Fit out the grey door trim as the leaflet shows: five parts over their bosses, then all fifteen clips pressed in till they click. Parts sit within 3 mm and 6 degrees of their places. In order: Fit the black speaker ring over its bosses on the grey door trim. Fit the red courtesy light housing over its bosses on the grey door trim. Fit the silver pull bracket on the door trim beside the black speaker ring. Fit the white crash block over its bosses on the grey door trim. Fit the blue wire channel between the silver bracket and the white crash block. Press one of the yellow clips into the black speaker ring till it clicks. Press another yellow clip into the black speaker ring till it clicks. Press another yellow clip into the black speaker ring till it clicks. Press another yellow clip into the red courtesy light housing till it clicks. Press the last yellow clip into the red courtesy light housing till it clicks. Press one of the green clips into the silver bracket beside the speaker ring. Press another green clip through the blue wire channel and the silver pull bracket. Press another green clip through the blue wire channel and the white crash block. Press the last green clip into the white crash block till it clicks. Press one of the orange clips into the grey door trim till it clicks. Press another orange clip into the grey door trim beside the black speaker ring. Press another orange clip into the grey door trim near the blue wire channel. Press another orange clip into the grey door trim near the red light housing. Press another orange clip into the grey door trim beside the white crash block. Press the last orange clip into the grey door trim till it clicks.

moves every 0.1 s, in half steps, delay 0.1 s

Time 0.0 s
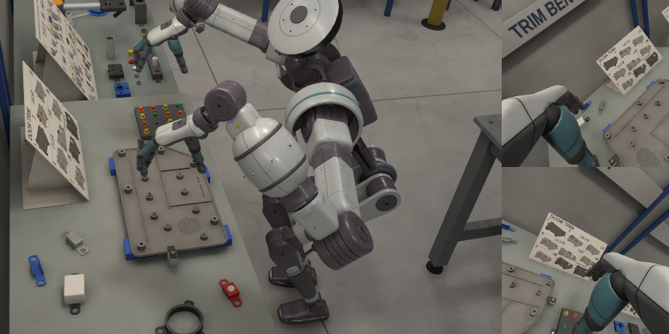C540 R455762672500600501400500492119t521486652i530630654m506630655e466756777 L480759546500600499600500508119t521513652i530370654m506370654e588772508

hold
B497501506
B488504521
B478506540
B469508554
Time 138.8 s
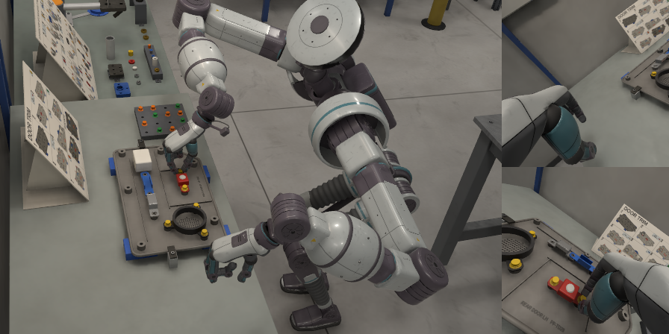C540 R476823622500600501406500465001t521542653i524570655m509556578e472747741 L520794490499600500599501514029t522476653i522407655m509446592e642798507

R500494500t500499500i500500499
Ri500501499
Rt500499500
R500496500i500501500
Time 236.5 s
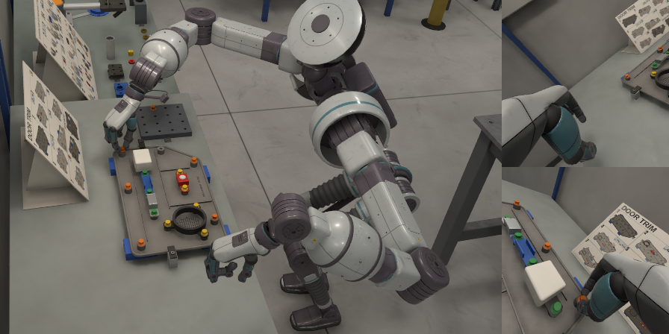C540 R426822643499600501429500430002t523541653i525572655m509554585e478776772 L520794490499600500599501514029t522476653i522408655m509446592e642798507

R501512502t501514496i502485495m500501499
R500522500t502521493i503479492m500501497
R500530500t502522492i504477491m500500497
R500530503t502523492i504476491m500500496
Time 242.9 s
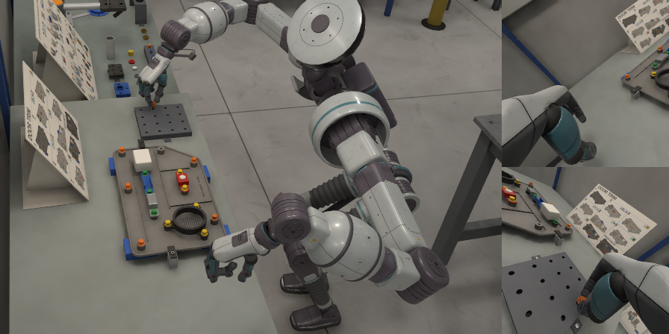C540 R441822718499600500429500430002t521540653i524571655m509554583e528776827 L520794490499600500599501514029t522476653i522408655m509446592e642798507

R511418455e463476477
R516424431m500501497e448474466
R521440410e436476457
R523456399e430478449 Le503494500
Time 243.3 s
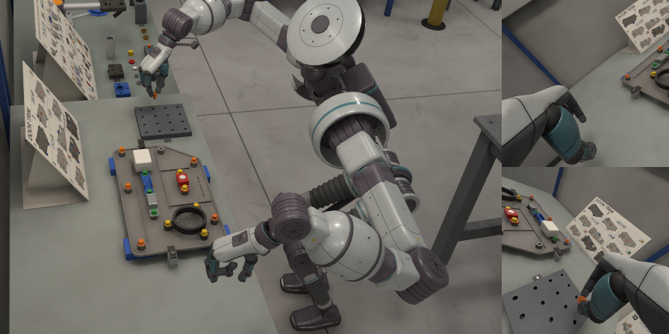C540 R444808707499600500429500430002t521540653i524571655m509555580e522773824 L520794490499600500599501514029t522476653i522408655m509446592e642798507

R525476395e429482443
R525488392e428488439
R528500393e427492432
R527500391e428490426
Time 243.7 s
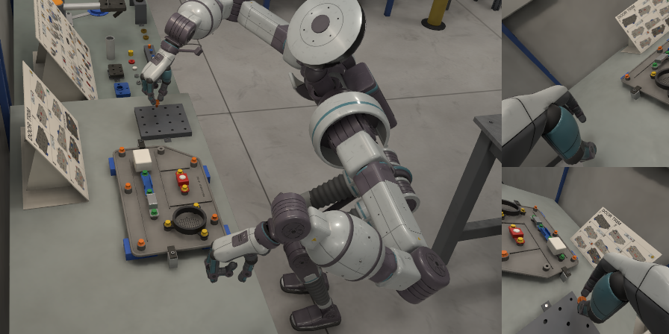C540 R449804686500600501429500430003t521540653i524571655m509555579e507769812 L520794490499600500599500514029t522476653i522408655m509446592e642797507

R527500391e430488422
R527502391e432488418
R526504394
R523512403
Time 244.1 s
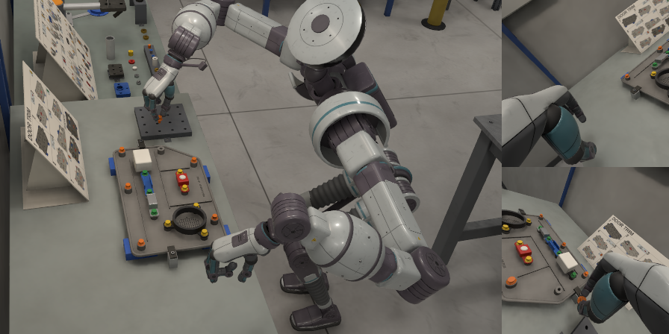C540 R454804663500600501429500430003t521540653i524571655m509555579e493767796 L520794490500600500599500514029t522476653i522408655m509446592e642797507

R517534433
R510554463e481518471
R503554488e494522492
R500540497
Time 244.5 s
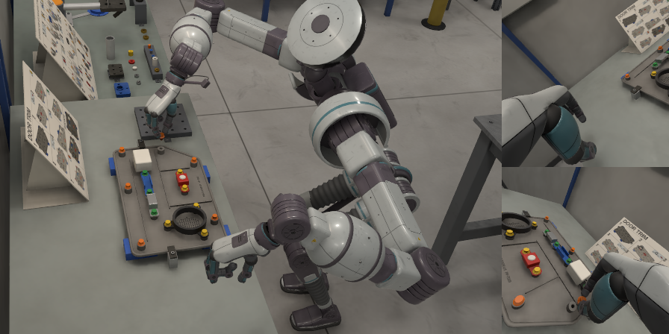C540 R457812651500600501429501430003t521540653i524571655m509555579e484769784 L520794490499600500599501514029t522476653i522408655m509446592e642797507

R501526502
R501514502
hold
R500500500
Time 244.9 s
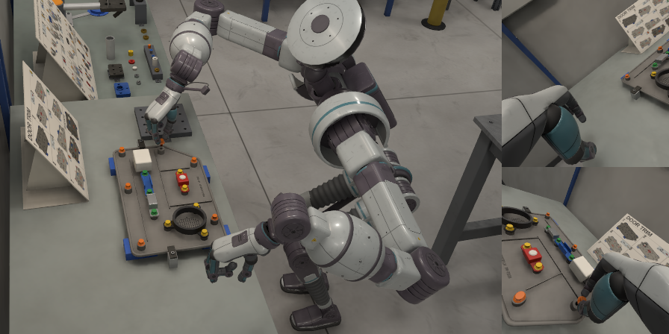C540 R457816651499600501429500430003t521540653i524571655m509555579e484772784 L520794490499600500599501514029t522476653i522408655m509446592e642797507

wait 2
R498504501
R498510501
R498512501
R500512500
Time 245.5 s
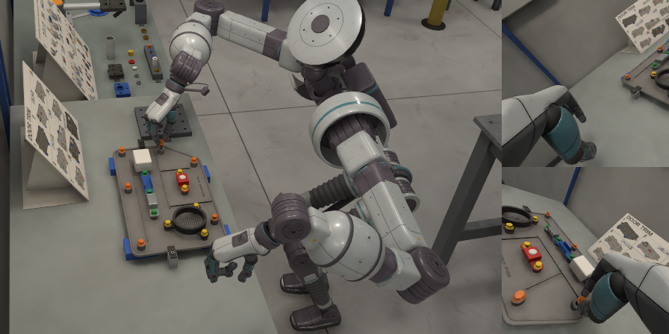C540 R457817651499600501429500430003t521540653i524571655m509555579e484772784 L520794490499600500599501514029t522476653i522408655m509446592e642797507

R500516500
R500518500
R500518500
R500516500
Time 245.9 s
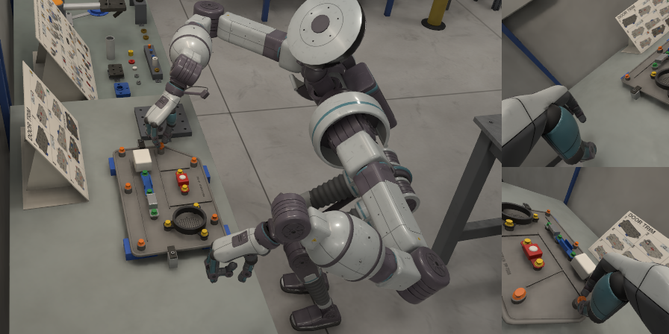C540 R457821651499600501429500430003t521540653i524571655m509555579e484774784 L520794490499600500599501514029t522476653i522408655m509446592e642797507

hold
hold
hold
hold
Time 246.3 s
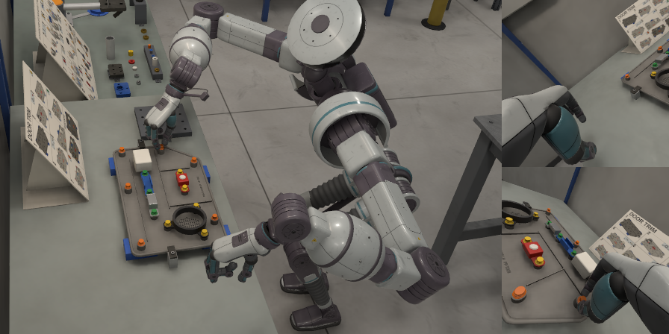C540 R457822651499600501429500430002t521540653i524571655m509555579e484775784 L520794490499600500599501514029t522476653i522408655m509446592e642797507

R500506500t502513496i502487495m500500501
R500510500t503521493i504479492
R501520502t503523492i504477491
R501530502t503523492i504477491m500501499e501508502
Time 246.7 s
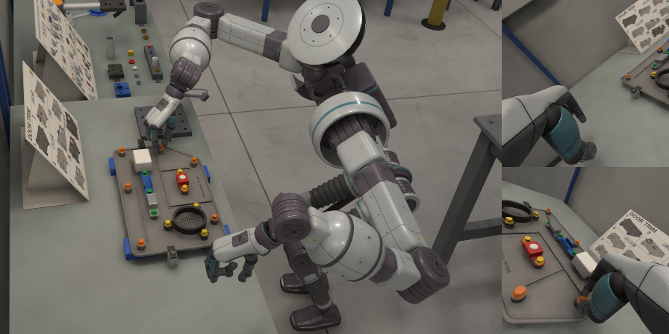C540 R457822651499600500429500430001t521541653i525570655m509555580e484776784 L520794490499600500599501514029t522476653i522408655m509446592e642797507

R500530500
R498522501i504476490
R500508503
R500494503
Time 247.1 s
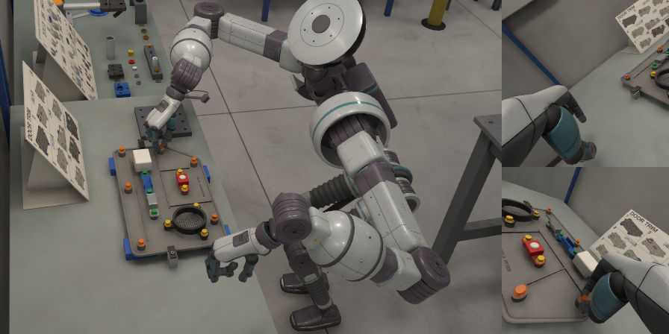C540 R457824651499600500429499430001t520542652i524570655m509556579e484776784 L521794490499600500599501514029t522476653i522408655m509446592e642797507

R498488501
R498484501
R500484503
hold
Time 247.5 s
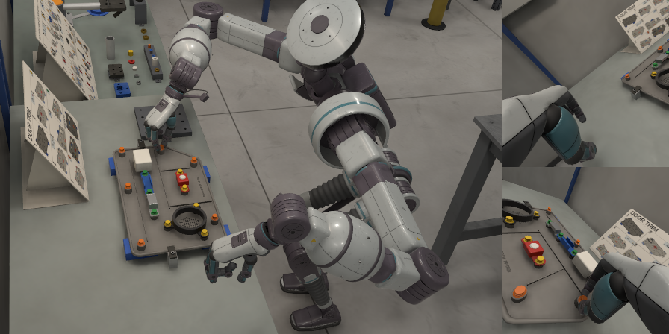C540 R457823651500600501429500430002t520541653i524570655m509556579e484776784 L520794490499600500599501514029t522476653i522408655m509446592e642797507

hold
Rt501511497i502488496
R501488502t499500500i500499500
Rt500499500i500501500
R500488503
R498490501t501499500i500500499
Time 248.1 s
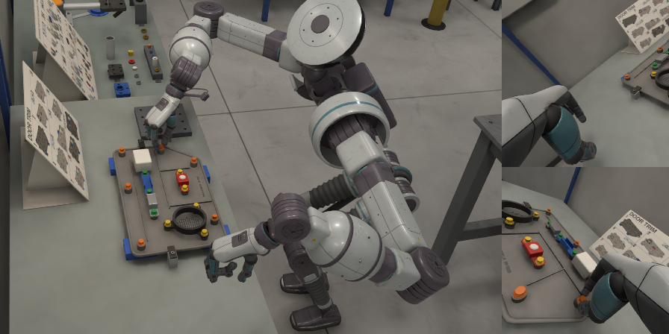C540 R457822651499600501429500430004t520540653i524573656m509556579e484775784 L520794490499600500599501514029t522476653i522408655m509446592e642797507

R500490500t500498500
R502482499t500495500i499504500m500500501
R500470500t501492500i499510500m500501504
R500452500t501490500i499512500m500498508e499470496
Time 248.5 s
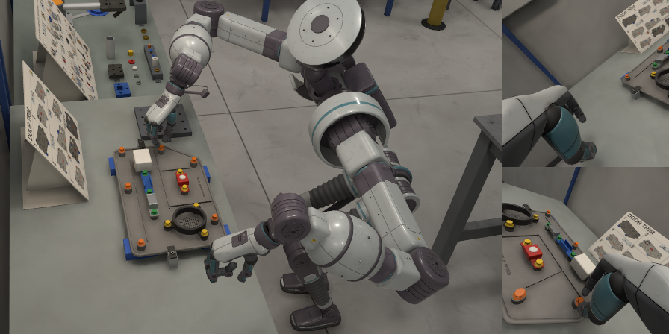C540 R457819651499600501429500430008t520537653i524575655m509556580e484774784 L520794490499600500599501514029t522476653i522408655m509446592e642797507

R500436503t501489501i499512500m500496507e500464497
R496420515t500489501i498511500m500499507e508458507
R494418536t500492500i498508500m500500506e520460527
R491432566t500497500i499505500
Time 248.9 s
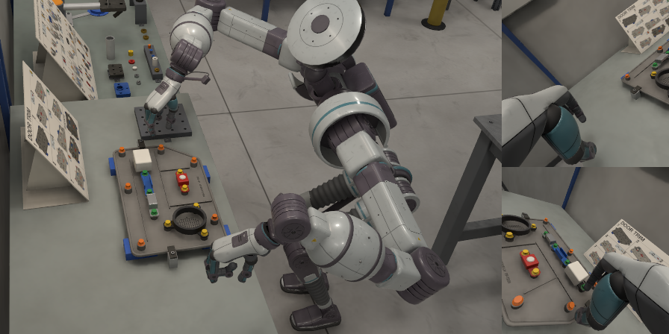C540 R457805653499600501429500430028t521524654i522590655m509554589e485767785 L520794490499600500599501514029t522476653i522408655m509446592e642797507

R490454592
R489474607
R487480611502500499500e568504582
R486482609e572502581
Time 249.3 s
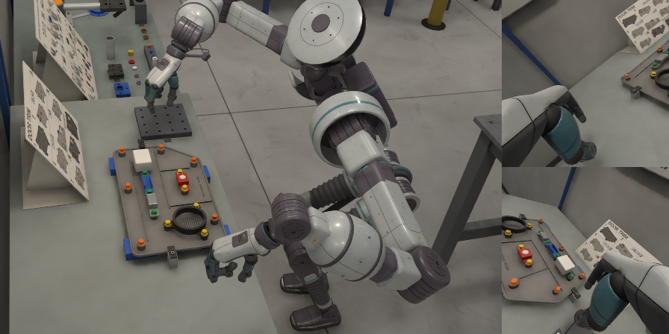C540 R455796672499600500429499430031t521522654i521593655m509554592e494765799 L520794490499600500599501514029t522476653i522408655m509446592e642797507

R488482605e572504574
R489482600e569502563
R490484592
R490486577
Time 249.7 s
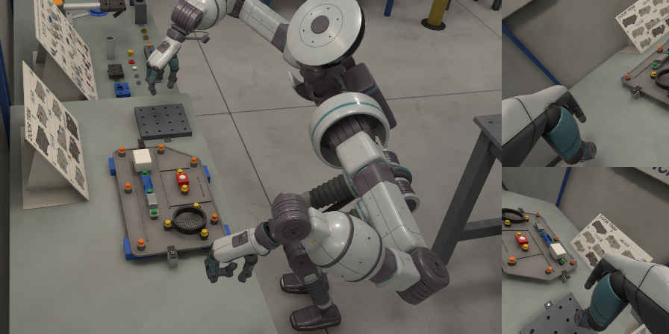C540 R452791695499600500429500430031t521522654i521593655m509554592e513766817 L520793490499600500599501514029t522476653i522408655m509446592e642797507

R493494562
R496494535
hold
hold
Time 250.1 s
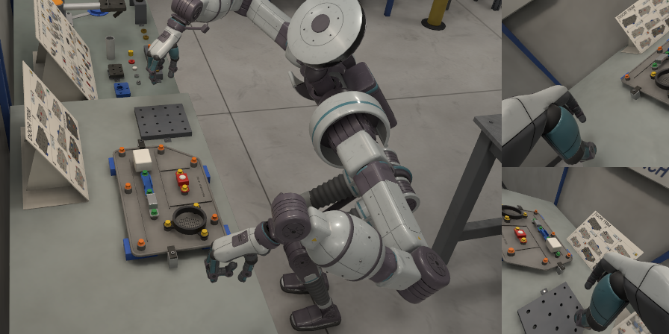C540 R452790704499600500429500430031t521522654i521593655m509554592e518767821 L520794490499600500599501514029t522476653i522408655m509446592e642797507

R499500498
hold
hold
hold
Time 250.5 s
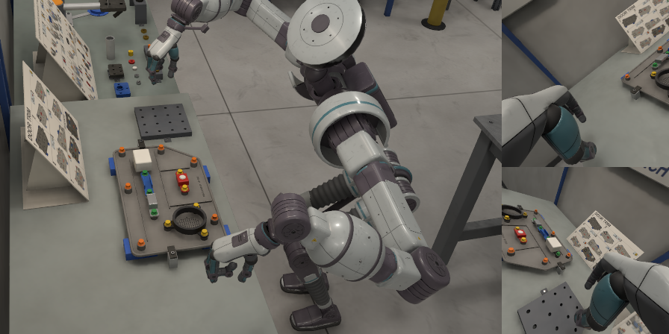C540 R452790704500600501429500430031t521522654i521593655m509554592e518767821 L520794490499600500599501514029t522476653i522408655m509446592e642797507

hold
hold
hold
hold
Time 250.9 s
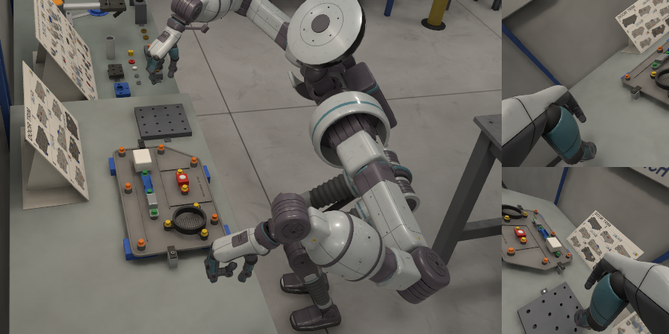C540 R452790704500600501429500430031t521522654i521593655m509554592e518767821 L520794490499600500599501514029t522476653i522408655m509446592e642797507

hold
hold
hold
hold
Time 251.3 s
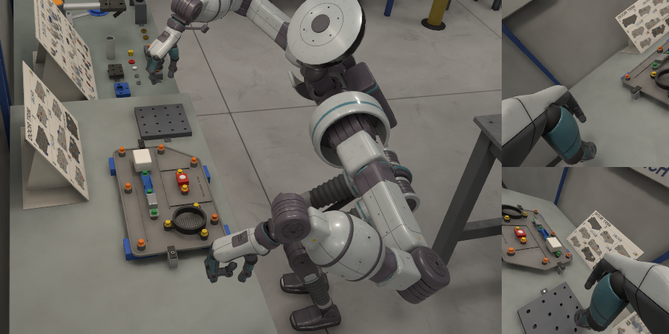C540 R452790704500600501429500430031t521522654i521593655m509554592e518767821 L520794490499600500599501514029t522476653i522408655m509446592e642797507

done
